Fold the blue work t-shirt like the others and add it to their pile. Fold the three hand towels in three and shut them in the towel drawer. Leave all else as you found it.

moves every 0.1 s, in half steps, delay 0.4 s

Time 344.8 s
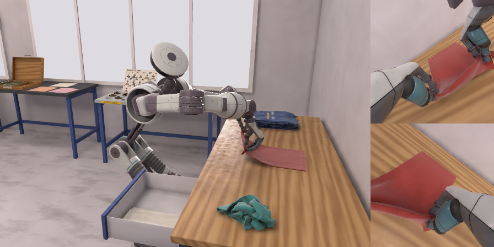C519 R595680674464593509590537477000t524542654i531563655m505559654e509593597 L596669732500600500403500525000t521445652i536432655m507441652e580653847

R494516499499500488500 L496518498
R492522498496500485500 L496524500
R490528498495500482500 L494530499
R489532499494500480500e486512487 L494534499
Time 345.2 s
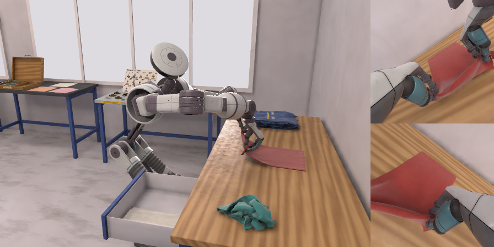C519 R595682673466594509591535476000t524542654i531563655m505559654e508593597 L596670732500600500403500525000t521445652i536432655m507441652e580653848

R488532497494500480500e489512490 L494532499499502502500
R489528499495500482500e491510491 L494528499
R491524500496500485500 L496524500500500500500
R494518499497500488500 L496520498
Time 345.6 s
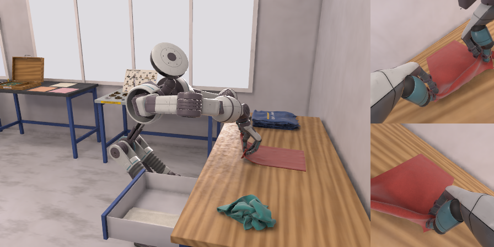C519 R594688673479598505594522475000t525543654i531564655m505559654e505596594 L595677731500600500403500525000t521445652i536432655m507441652e578656849

R496514498498500490500 L498514499
R496510500499500493500 L498510499
R497506501
L500502500
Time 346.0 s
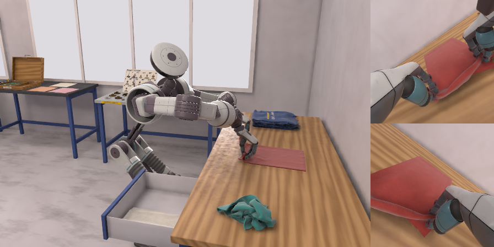C519 R592693673490599502596510475000t525543654i531564655m505559654e503598592 L594682731500600500403500525000t521445652i536432655m507441652e577658850

hold
hold
hold
Rm502490494
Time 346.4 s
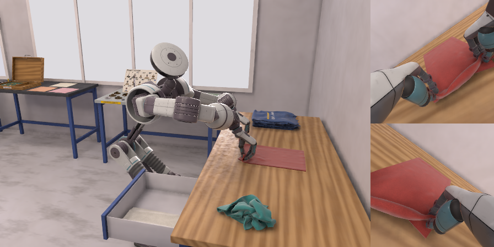C519 R592694673493600502596507475000t525543654i531564655m505559654e503600592 L594684731500600500403500526000t521445652i536432655m507441652e576659850

Rt500526490i498488494m501500498
Rt498501497i499513501m501518501
Rt497483499i499524500m501530501
Rt497477500i500523500m501524501
Rt498481501i500518499m501517500
Rt500493500i500508499m501506499
Ri500502500m500502500
hold
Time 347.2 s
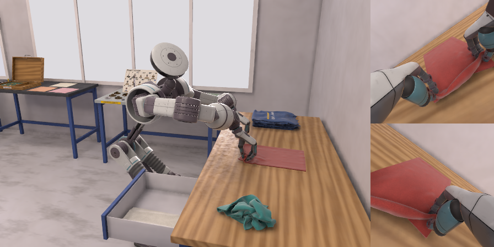C519 R592694673493600502596507475026t522535653i530581655m505583655e503600592 L594684731500600500403500526000t521445652i536432655m507441652e576659850

hold
R498500499
R494500499
R488500501
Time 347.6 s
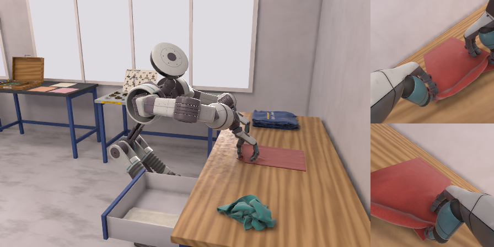C519 R592694673493600502596507475049t521523653i530592655m506592655e503600592 L594684731500600500403500526000t521445652i536432655m507441652e576659850

R486500502499500497500
R486500502
R486498502
R486498502
R487498500501500498500e491494496
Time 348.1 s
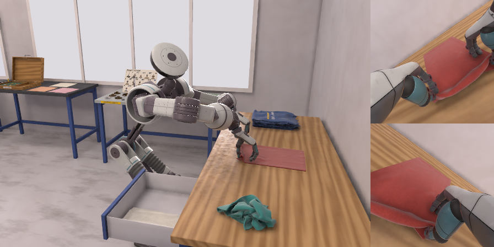C519 R590694673494600502596507475049t521523653i530592655m506592655e502600591 L594684731500600500403500526000t521445652i536432655m507441652e576659850

R488498501
R488498501
R488500501498500499500
R488500501
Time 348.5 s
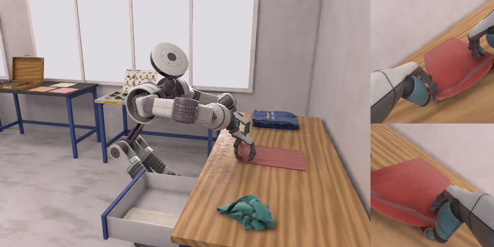C519 R587694673495600501597505475049t521523653i530592655m506592655e500600590 L594684731500600500403500526000t521445652i536432655m507441652e576659850

R490498502
R491496500501500498500
R489496499
R489496499499500497500
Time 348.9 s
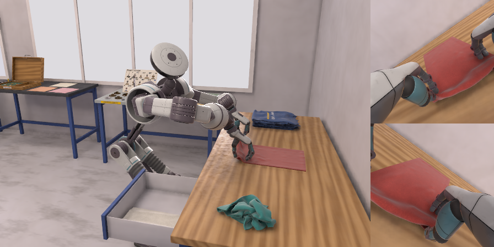C519 R585694673496600501597504475049t521523653i530592655m506592655e499600589 L594684731500600500403500526000t521445652i536432655m507441652e576659850

R491494500
R491492500
R491490500
R492490498499500497500
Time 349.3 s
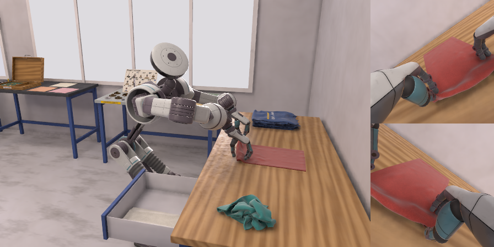C519 R582693674497600501597503475049t521523653i530592655m506592655e497600588 L594684731500600500403500526000t521445652i536432655m507441652e576659850

R492490498
R491488500
R493486501
R494486499499500497500e492484498
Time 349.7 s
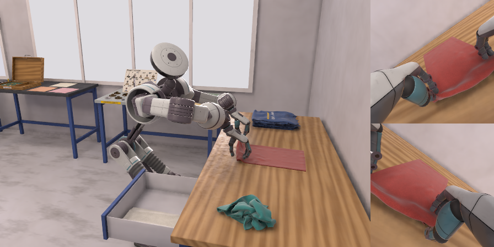C519 R581691674498600501597502474049t521523653i530592655m506592655e495599587 L594684731500600500403500526000t521445652i536432655m507441652e576659850

R495486497e492488498
R495488497e491492496
R496490498
R497494501500500500500
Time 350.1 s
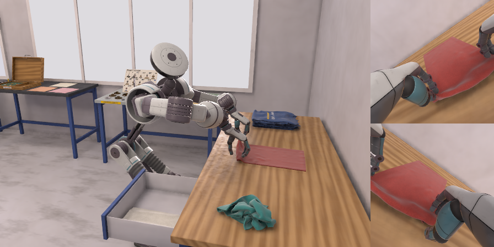C519 R579689674499600500597501475049t521523653i530592655m506592655e494599587 L594684731500600500403500526000t521445652i536432655m507441652e576659850

R498494499 L500500500
R498496499
R500498500
hold
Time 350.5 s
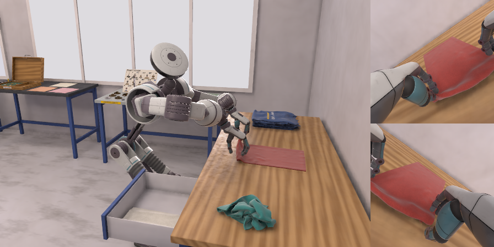C519 R578686673501600500597499474049t521523653i530592655m506592655e493596586 L594684731500600500403500526000t521445652i536432655m507441652e576659850

hold
L500504500
L497510501
L496518503501500503500
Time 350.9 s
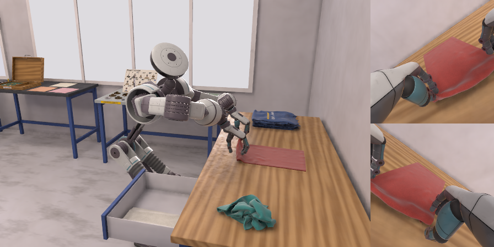C519 R578685673501600500597499474049t521523653i530592655m506592655e492596586 L594684731500600500403500526000t521445652i536432655m507441652e576659850

L496522503500500504500
L499524502500500504500
L499524502501500503500
L497522501501500503500e496500505
L496520503501500503500
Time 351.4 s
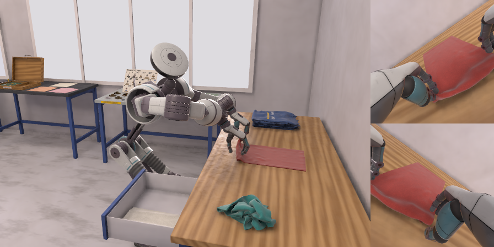C519 R578685673501600500597499475049t521523653i530592655m506592655e492596586 L593686731498600500403498526000t521445652i536432655m507441652e575660851

L499514502501500503500
L499510502
L500504500
hold
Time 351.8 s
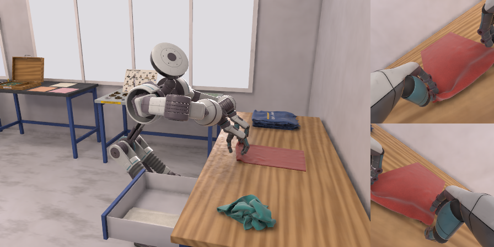C519 R578685673501600500597499475049t521523653i530592655m506592655e492596586 L593691732496600501403496525000t521445652i536432655m507441652e574661852

hold
hold
Lt504474487i493519491m500504497
Lt502495496i494506496m499490501
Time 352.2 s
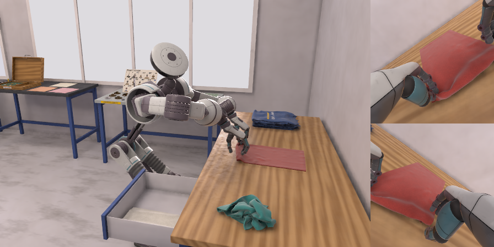C519 R578685673501600500597499475049t521523653i530592655m506592655e492596586 L593693732495600501403495525000t521445652i536432655m507441652e574661852

Lt501517501i496487500m499480503
Lt502526502i498482500m499477503
Lt502530502i497481499m500482501
Lt500517500i497489499m500484500
Lt500505500i499497500m500488500
Lm500491500
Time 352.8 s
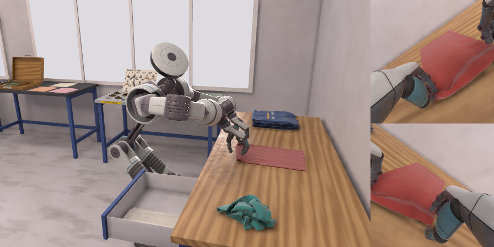C519 R578685673501600500597499475049t521523653i530592655m506592655e492596586 L593693732495600501403495526000t520447651i532428655m506433652e574661852

L498500499i500503500
L496500500t500499500m500498501
L495498502i500502500m500500501
L495498502i500502500m500502501
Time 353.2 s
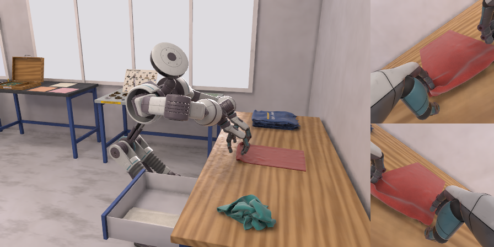C519 R578685673501600500597499475049t521523653i530592655m506592655e492596586 L593693732495600501403495526044t522474653i530409654m506409654e574661852

L495498502
L495500502m500503500
L495498502m500503500
L495498502m500503500
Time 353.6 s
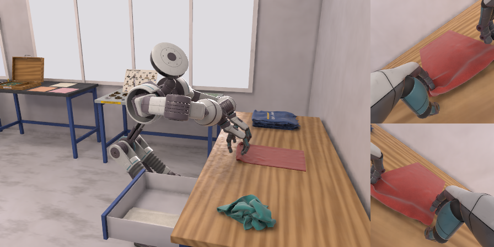C519 R578685673501600500597499475049t521523653i530592655m506592655e492596586 L592693732495600501403495526044t522473653i530411654m506406654e574661852

L496498500m500503500
L496498500i500499500
L495498502m500501500
L495498502
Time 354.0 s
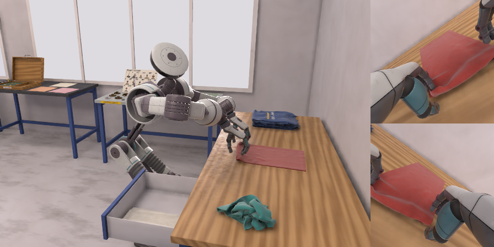C519 R578685673501600500597499475049t521523653i530592655m506592655e492596586 L591693732495600501403495526041t522473653i530413654m506409655e574661852

hold
L498500499
hold
hold
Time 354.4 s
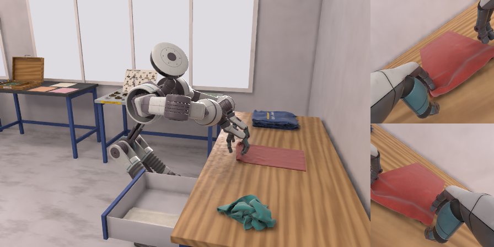C519 R578685673501600500597499475049t521523653i530592655m506592655e492596586 L589692733495600501403495526040t522473653i530412654m506412655e574661852

hold
R511494496t500504500i500496499m500496499 L500490500
R523488493499500497500m500498499 L502478501499500497500
R536480488t501512498i500492498m500496499 L504466500
R548476483t500502500i500499500m500499500e507486508 L504460500500500496500
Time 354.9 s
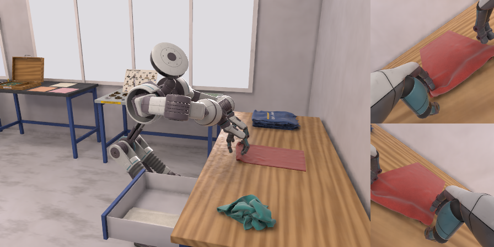C519 R578685673501600500597499475049t521523653i530592655m506592655e492596586 L589692733495600501403495526040t522473653i530412655m506412655e574661852

R560478480t500504499i500498500m500498500e511482510 L511462496498500495500
R567482479t499496501i500503501m500500501e518490513 L520468494498500495500
R568486477e519500511 L538476489
R568490477e521500512 L557482482
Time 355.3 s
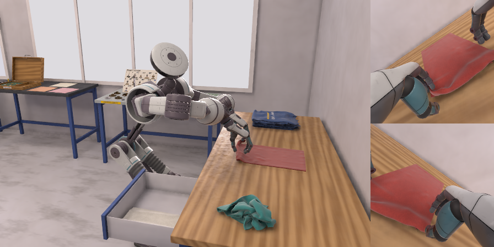C519 R584682671502600499597498475035t522531652i529585653m506588654e493595587 L590686733497600501403497525040t522473653i530412655m506412655e575660852

R564494477e521502512 L575486476
R563494479e522500515 L589488471499502497500e518492475
R563496479499502497500e524500515 L597492468e519494469
R562496481e525502516 L601494468e521496465
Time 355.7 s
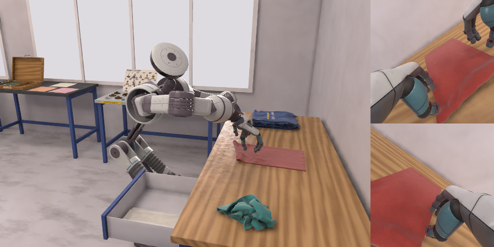C519 R600678665501600499597499475040t521528653i529588654m506588655e498593590 L598680730500600500403500526040t522473653i530412655m506412655e578657848

R562498481e525506516 L599496469e519498465
R563498479501502498500e525506516 L593498471e518502462
R563500479e529506518 L586500472497502496500e516500466
R563504479e529510518 L583506475e515500467
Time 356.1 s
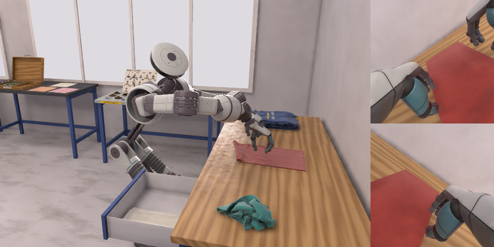C519 R612677661502600499597498474040t521528653i529588654m506588655e502593593 L616678724500600500404500526040t522473653i530412655m506412655e581656843

R562508481e532514522 L583510475e514502465
R563512479499502497500e532516522 L581514474500500496500e513502462
R565516480e534518522 L581518474e513502462
R565518480e536522526 L580520476499502497500
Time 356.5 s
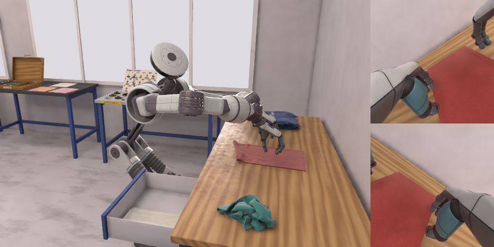C519 R628677656502600499596498473040t521528653i529588654m506588655e510594598 L638677717500600500404500527040t522473653i530412655m506412655e586656833

R565522480499502497500e535526525 L580524476
R562524481e536522526 L578526475
R555526482 L570528478
R550524484 L559528481499502497500
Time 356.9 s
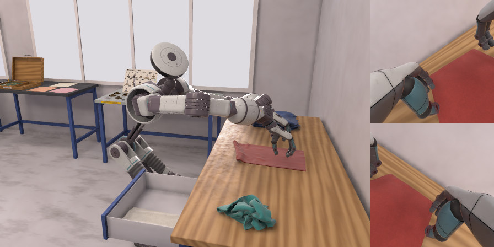C519 R642680651502600499596498472040t521528653i529588654m506588655e518598603 L655681711500600500404500528040t522473653i530412655m506412655e590656824

R542518486 L551522484
R534516489499502497500 L541518488
R523514493 L530514492
R516510494 L521512492
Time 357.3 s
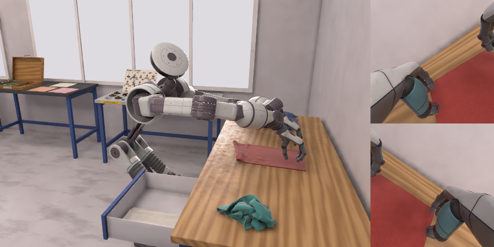C519 R654686647502600499596498472040t521528653i529588654m506588655e525604609 L671686706500600500404500529040t522473653i530412655m506412655e592657814

R509502495 L511506496499500497500
R503500499
hold
hold
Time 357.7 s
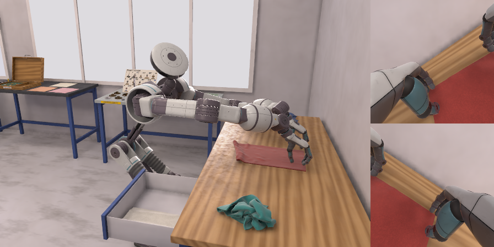C519 R660689645503600499596497471040t521528653i529588654m506588655e528607612 L678689704501600500404501529040t522473653i530412655m506412655e593657810

R502504501 L501504498
R504508500 L504508497
R504512500e506504505 L505510498501500498500
R506514501502500501500e506502507 L505510498e500500500
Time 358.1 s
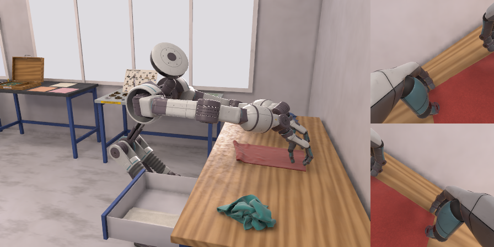C519 R661689645503600499596497471040t521528653i529588654m506588655e529608613 L678690703502600499404502529040t522473653i530412655m506412655e593658809

R506514501 L504510497e500496500
R504512500 L505508498
R503512499 L503510499
R503506499 L503506499
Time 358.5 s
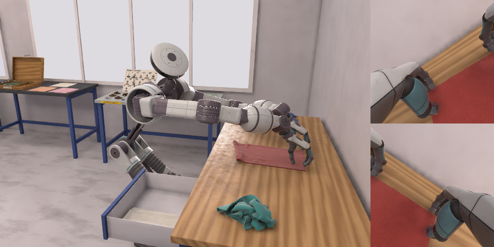C519 R661691645503600499596497471040t521528653i529588654m506588655e529608613 L679692703502600499404502529040t522473653i530412655m506412655e593658809

R503502499
hold
hold
hold
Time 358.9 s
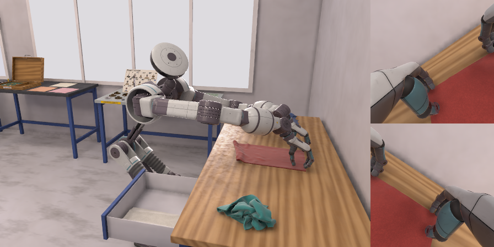C519 R662693645503600499596497471040t521528653i529588654m506588655e531610614 L680693702502600500404502529040t522473653i530412655m506412655e593658808

hold
R500502500 L500502500
R500504500 L500506500
R500508500 L500508500
R500508500 L501508498
R500508500 L501508498
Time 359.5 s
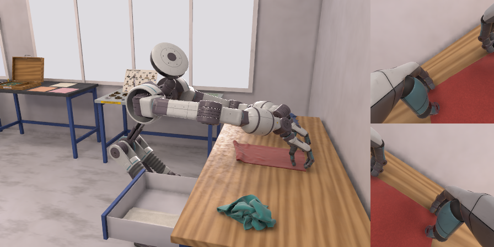C519 R663693645503600499596497471040t521528653i529588654m506588655e531610615 L680694702503600499404503529040t522473653i530412655m506412655e593658808

R500506500 L500508500
R500506500 L500508500
R500508500 L500510500
hold
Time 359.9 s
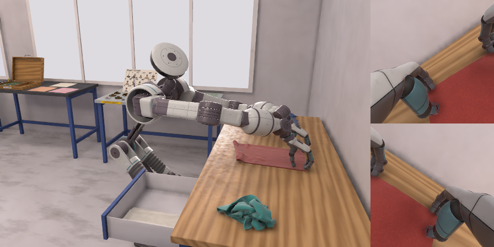C519 R663695645503600499596497471040t521528653i529588654m506588655e531611615 L680695702503600499404503529040t522473653i530412655m506412655e593659808

R500508500 L500510500
R501510498
hold
Lm500499499
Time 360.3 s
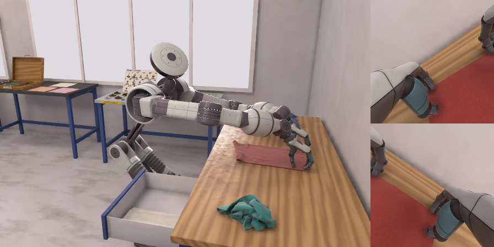C519 R662696645503600499596497471040t521528653i529588654m506588655e531612615 L680695702503600499404503529040t521472653i530412655m506412655e593659808

hold
R500512500t501499500m500500499 L500512500
Ri501500500 Lm500500501
R503510499 Lt500500501
R503510499 Lt500498500i500502500
Rt501498501m500500501 Lt500494499i500504499m500501499
Lt500495499
Lt500497500i500502500m500501500
Rm500501500 Lt500499500
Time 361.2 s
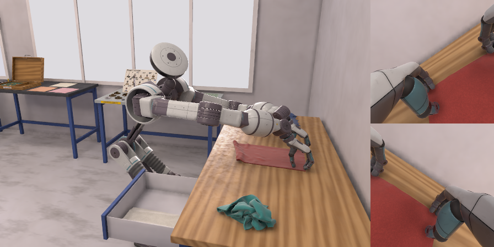C519 R662696645503600499596497471040t521528653i530588654m506588654e531612615 L680695702502600499404502529039t521471653i530412655m506411655e593659808

Ri499500500 Lt501500500i500499500
L503510499
R503512499501500503500
L503510499501500503500
R500512500501500503500t501498500 L503512499
R500512500501500503500 L503512499501500503500t500501501i500500501
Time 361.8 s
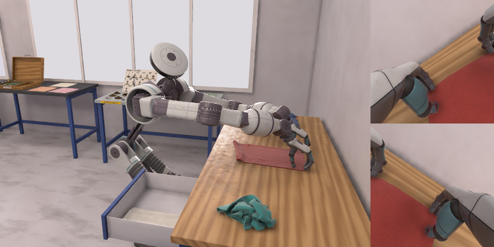C519 R663696645503600499596497471040t521528653i530588654m506588654e531612615 L680696702502600499404502529035t521469653i530415654m506413654e593659808

hold
Rm501500501
Rt501498501i501500501
Lt500499500
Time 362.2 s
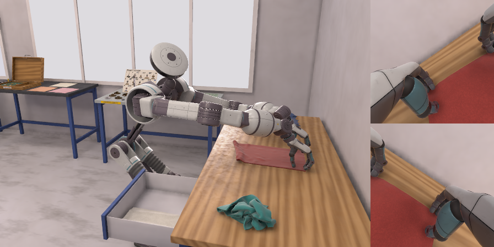C519 R663696645501600500596500471040t521528653i529588654m506589654e532612615 L680696702501600500404501529035t521469653i530415654m506413654e593659807

hold
Rm500501500
Rt500497500i500500499m499501500
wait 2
Rt500498500i500501500
Rt500503500i500497500m500497500 L502510501t501492499i500505499m500503500
Rt500505500i500496500m500495500 Lt502481495i500512497m500507498
Lt503469490i500520494m500511497
Rt500505500i500496500m500495500 L501510498t503472490i500519494m500511497
R500510500t500505500i500496500m500495500 L501508498t502482493
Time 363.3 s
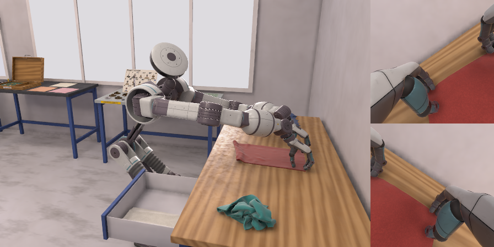C519 R663696645501600500596499471040t522528653i530588654m506588654e532612615 L680696702501600500404501529033t521468653i530416654m506413654e593659807

Rt500505500i500496500 Lt502483494i499514496m501506499
Rt500506499i500496500m500496500 L501510498t502482493i499515495m501505499
Rt500506499i500496500m500496500 Lt502481492i499516494m500506499
Rt500505500i500496500m500496500 Lt502480492i499518494m500507499
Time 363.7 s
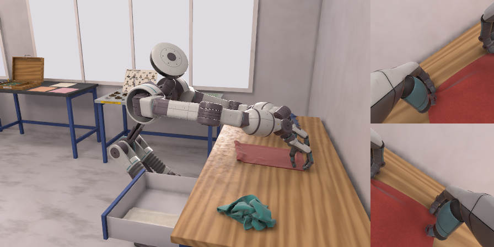C519 R663696645500600500596500471030t521532654i530583654m506581654e532612615 L680696702501600500404501529002t523448648i530428652m506425651e593659807

Rt500504500i500496500m500496500 Lt502479491
Rt500504500i500496500m500496500 L502510501t502478491i500519493m500507498
Rt500505500i500495500m500496500 Lt503477490i500520492
Rt500505500i500495500m500496500 Lt503476490m500507498
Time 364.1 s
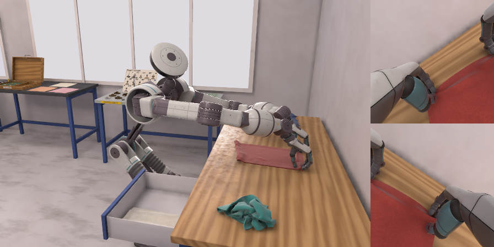C519 R663696645501600500596500471020t521537653i530578654m506576654e532612615 L680696702501600500404501529000t523448649i529428653m506428652e593659807

Rt500506500i500495500m500496500 Li499520492
Rt500506500i500495500m500496501 Lt503475489m501507497
R503512499t500507499i500495500m500496500 Li499521492m501508497
Rt500508499i500494500m500495500
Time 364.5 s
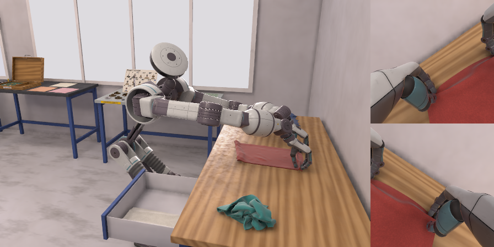C519 R662696645501600500596500471012t521540654i530573655m506572654e532612615 L680696702501600500404501529000t523448650i530429653m506430652e593659807

Rt500502499i500494499m500494499 L503510499t503474489
R500510500i500493499m500494500 Lt503473488i497520491m500508496
Rt501510497i499493497m500498498
Rt503525492i499486494m500495496 L502512501m500509496
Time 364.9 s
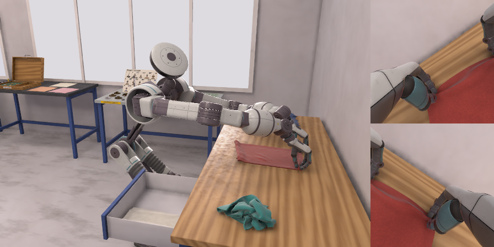C519 R663696645501600500596500471004t521544654i530568655m506568655e532612615 L680696702501600500404501529000t523448651i532431654m506431653e593659807

R500512500t504537486i498479490m501491495 Li499521491
Rt505539483i498476488m501489494
L502510501t504473488
L502510501
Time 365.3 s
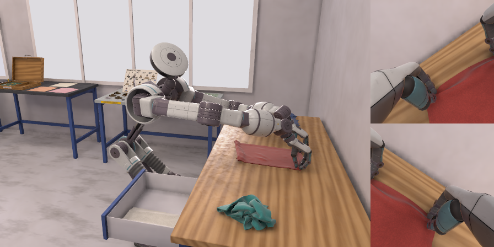C519 R663696645501600500596499471000t521544654i530565655m506565654e532612615 L680696702501600500404501529000t521448651i530431654m505431653e593659807

Ri497476489 Lt503472487
Lm501509496
hold
hold
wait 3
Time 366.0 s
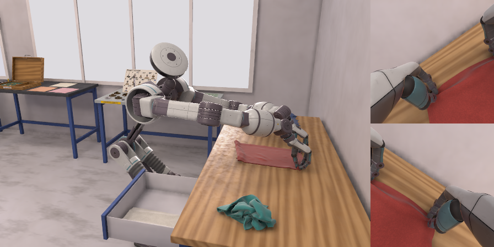C519 R663696645501600501596500471000t520546654i530565655m505565654e532612615 L680696702501600500404501529000t522448651i534434653m506432653e593659807

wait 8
R502506496 L504506500
R504500495498502499500 L504500500499500497500
R509490495497502496500i499475488 L507490499498500495500
R510480498496500494500 L510482498499500493500
R512478497497500492500 L513478495499500493500
R518480495497500492500 L516480494498500490500m501509496
R523484493497498492500 L520484494498500490500
R526488492496498489500 L522488495497498492500
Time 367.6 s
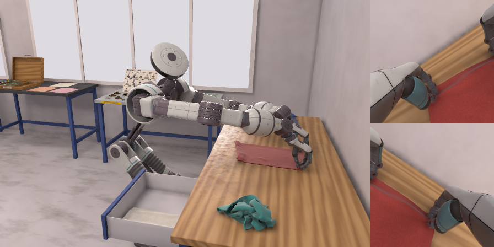C519 R664694644502600499595497470000t520546653i529566655m505565654e532612615 L681694702503600499404503529000t522447651i534435653m506432653e593659807

R528492493498498490500e507496510 L523490493497498492500
R528494491497498492500e509498513 L525492494498498490500
R531492490497498492500 L529492494498498490500
R534496489498498490500 L532496493498498490500
